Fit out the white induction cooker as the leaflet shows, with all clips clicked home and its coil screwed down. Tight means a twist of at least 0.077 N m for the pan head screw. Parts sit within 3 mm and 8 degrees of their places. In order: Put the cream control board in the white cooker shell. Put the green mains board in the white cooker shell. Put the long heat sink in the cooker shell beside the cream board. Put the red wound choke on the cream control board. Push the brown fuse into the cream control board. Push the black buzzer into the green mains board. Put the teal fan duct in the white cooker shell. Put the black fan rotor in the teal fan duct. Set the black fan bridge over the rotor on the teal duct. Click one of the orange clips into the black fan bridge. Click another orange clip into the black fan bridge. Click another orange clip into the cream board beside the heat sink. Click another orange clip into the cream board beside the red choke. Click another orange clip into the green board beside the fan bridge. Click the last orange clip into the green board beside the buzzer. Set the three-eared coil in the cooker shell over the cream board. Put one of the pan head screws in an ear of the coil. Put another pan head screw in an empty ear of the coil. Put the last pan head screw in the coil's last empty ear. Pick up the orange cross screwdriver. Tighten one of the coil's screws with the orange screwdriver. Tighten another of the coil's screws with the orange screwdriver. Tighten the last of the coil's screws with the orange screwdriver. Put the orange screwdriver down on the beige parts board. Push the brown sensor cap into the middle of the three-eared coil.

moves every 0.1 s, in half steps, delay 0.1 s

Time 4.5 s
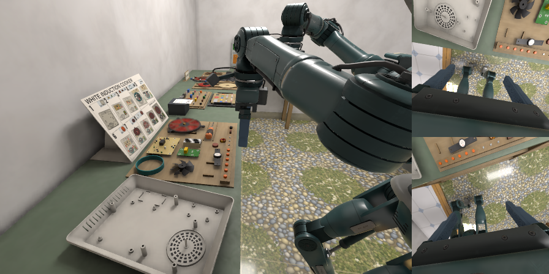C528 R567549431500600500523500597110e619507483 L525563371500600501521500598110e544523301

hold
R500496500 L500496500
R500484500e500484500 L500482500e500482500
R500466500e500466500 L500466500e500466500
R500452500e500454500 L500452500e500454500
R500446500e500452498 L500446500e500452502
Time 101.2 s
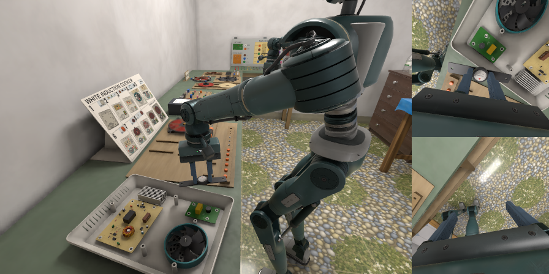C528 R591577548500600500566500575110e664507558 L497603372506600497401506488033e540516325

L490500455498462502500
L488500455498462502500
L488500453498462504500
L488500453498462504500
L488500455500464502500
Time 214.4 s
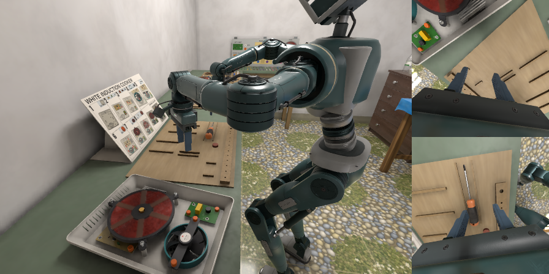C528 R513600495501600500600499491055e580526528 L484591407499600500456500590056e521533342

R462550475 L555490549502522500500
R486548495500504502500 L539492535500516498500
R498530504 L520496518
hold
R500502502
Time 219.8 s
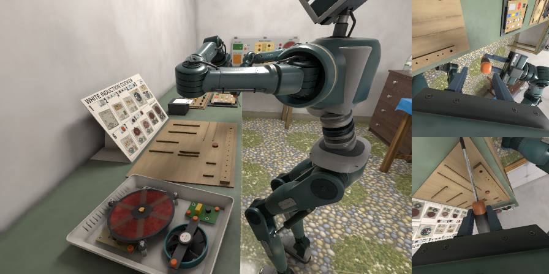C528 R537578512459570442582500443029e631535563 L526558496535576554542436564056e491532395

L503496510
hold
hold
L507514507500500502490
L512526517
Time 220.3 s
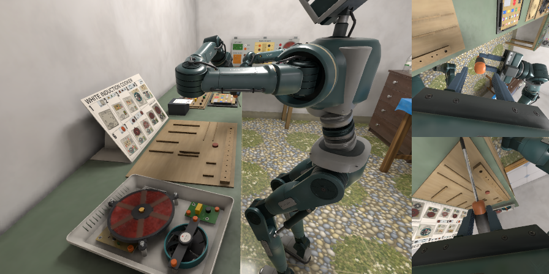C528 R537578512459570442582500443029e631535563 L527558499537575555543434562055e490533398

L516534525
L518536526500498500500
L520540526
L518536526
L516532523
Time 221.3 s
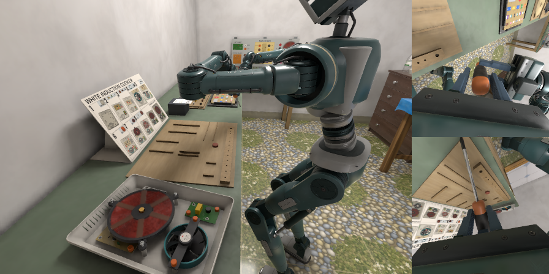C528 R537578512459570442582500443029e631535563 L534572508536575555543434562046e490538408

hold
hold
hold
hold
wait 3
R500500500500500500518
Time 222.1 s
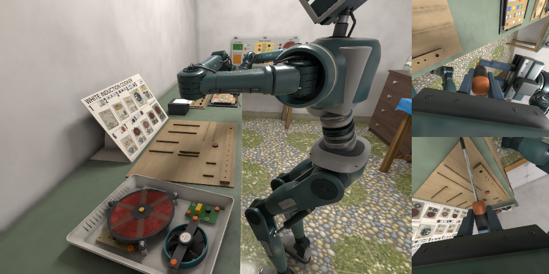C528 R537578512459570442582500443029e631535563 L534572508536575555543434562029e490538408

hold
hold
hold
hold
hold
R505492506
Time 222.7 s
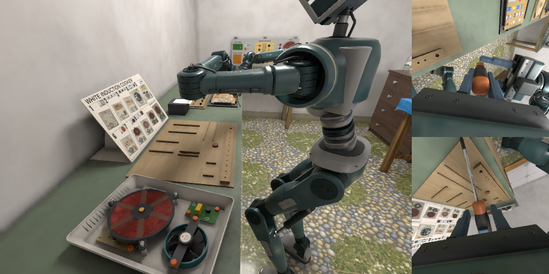C528 R537578512459570442582500443047e631535563 L534572508536575555543434562029e490538408

R512480517
R521464530
R528454540
R526454538
R521464530
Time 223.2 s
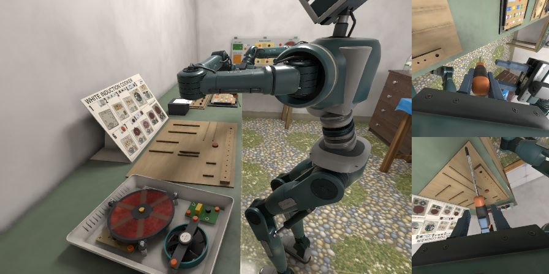C528 R541570519459570442582500443047e637533564 L534572508536575555543434562029e490538408

R514478521
R507490509
hold
hold
L492498479498492498500
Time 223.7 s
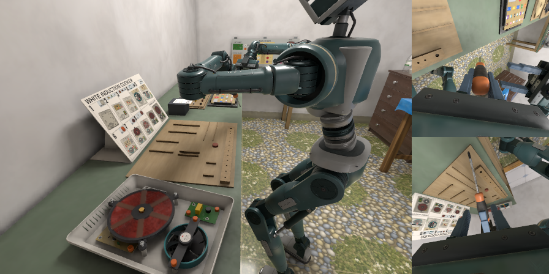C528 R544566523459570441582500443047e641531565 L534572508536575555543434562029e490538408

L482496455494484497500
L470494430491476495500e501480422
L462494415489470495500e507480403
L459492405489466493500
L459492401487466493500
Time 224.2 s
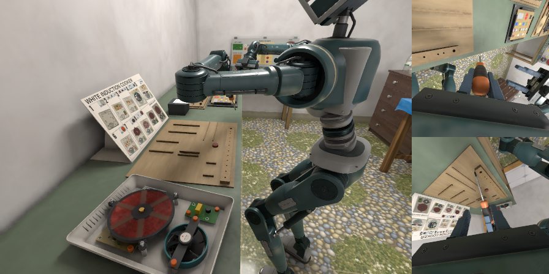C528 R544566523459570441582500443047e641531565 L527571493528578556527437573029e491535393

L459494399487466491500
L459494401487466491500
L459494401487466493500
L459492401487464493500
L459492401487464493500
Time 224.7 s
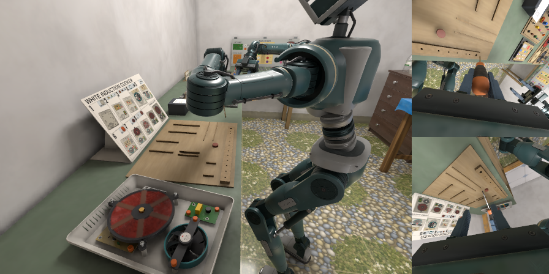C528 R544566523459570441582500443047e641531565 L516569466516582555497445583029e500534365

L459492401487466493500
L457494400487466493500
L459494399487466491500
L459494399487466491500
L459492399487466493500e568506450
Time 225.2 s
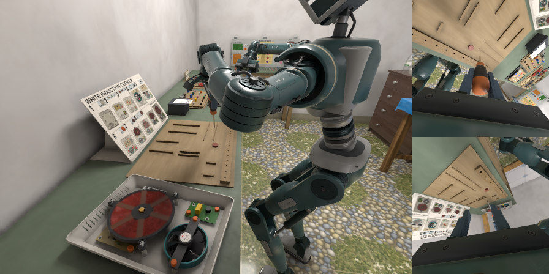C528 R544566523459570441582500443047e641531565 L506567440505587549467456583029e519533344

L458492397487464493500e566508458
L459492399487464493500e561506466
L459494399487466493500e554502473
L459494399487466493500
L461494399487466491500
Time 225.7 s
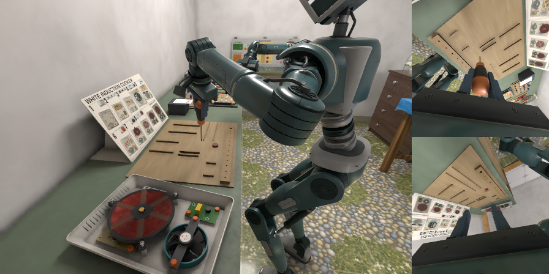C528 R544566523459570441582500443047e641531565 L495565413497592539439468572029e536534333

L460492397487464491500
L461492399487464493500
L461492399487464493500e523498492
L463494399487466493500
L463494399487466493500
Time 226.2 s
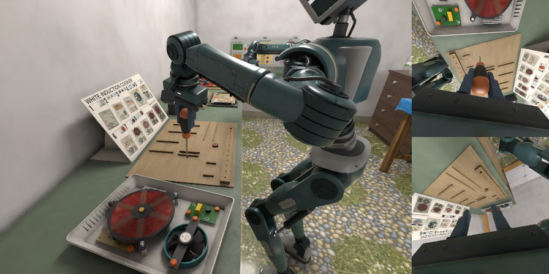C528 R544566523459570441582500443047e641531565 L485563386494596527417480551029e545532330

L460492397487464493500
L461492399487464493500
L463492399487466493500
L466494409489468493500e490474505
L479496442491480495500e492474505
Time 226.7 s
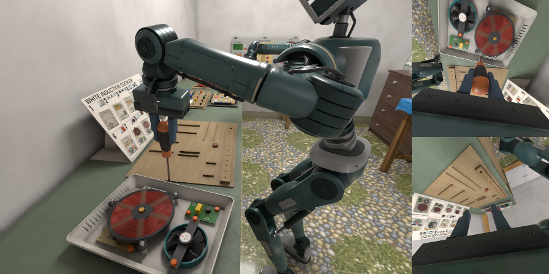C528 R544566523459570441582500443047e641531565 L475561359494599514403490524029e547529329

L490498479e498486502
Le500500500
L500500502500500502500
hold
hold
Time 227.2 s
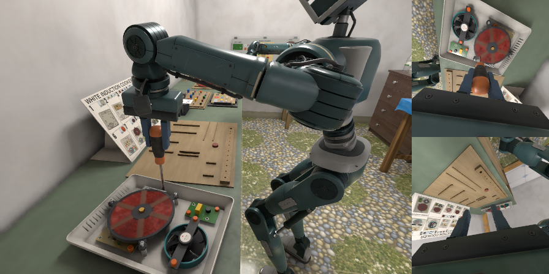C528 R544566523459570441582500443047e641531565 L473561354494599511402492518029e546526330

L484496459496486496500
L468494419491472493500
L463494399489464491500e471470515
L465498401487466493500
L473508420489472495500
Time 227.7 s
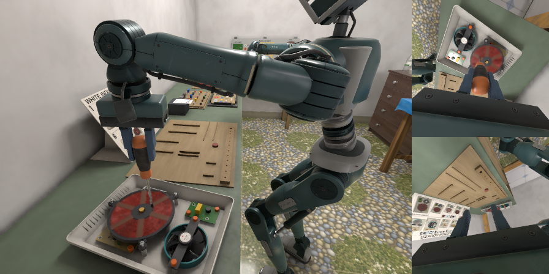C528 R544566522459570441582500443047e641531565 L467560337497600504400498499029e542522332

L481524444492482497500
L489536469496490498500
L495540490498488500500
L500526500500454500500
L500508500500414500500
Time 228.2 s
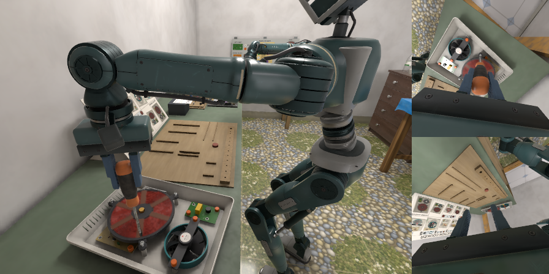C528 R544566523459570441582500443047e641531565 L463568327499600500402499481029e537522334

L500500500500392500500e500498500
L500500500500388500500
L500500502500386500500
R500500500 L502498500500386500500e502496500
L500498500500386500500
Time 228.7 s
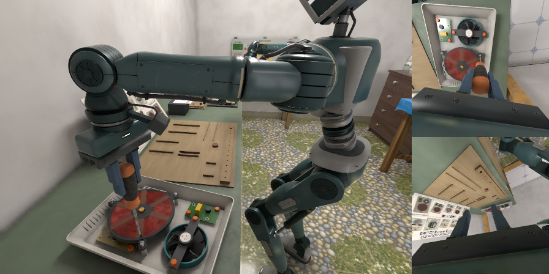C528 R544566523459570441582500443047e641531565 L463568327500600500461500408029e537520334

L500500500500386500500
L500500500500388500500e500498500
L500500500500388500500
L500500500500388500500
L500500500500386500500
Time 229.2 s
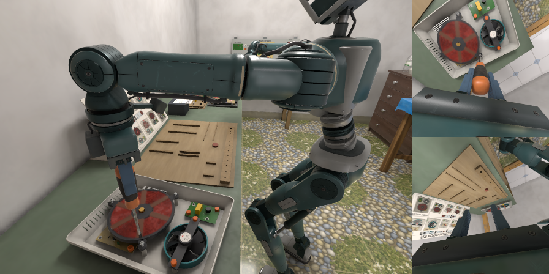C528 R544566523459570441582500443047e641531565 L463568327499600500559501419029e538520334

L500498500500386500500e502492502
L500498500500386500500
L500500500500386500500
L502500500500386500500e502496500
L502500500500386500500
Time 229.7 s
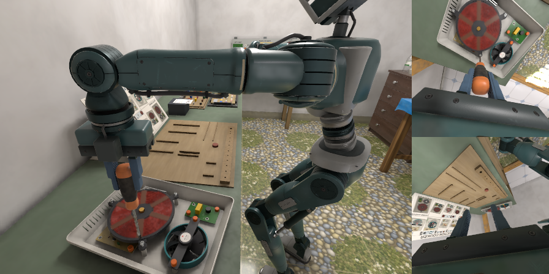C528 R544566523459570441582500443047e641531565 L463568327499600500600501509029e538517334

L500500500500386500500
L500500500500386500500
L500498500500396500500e500494502
L500498500500432500500
hold
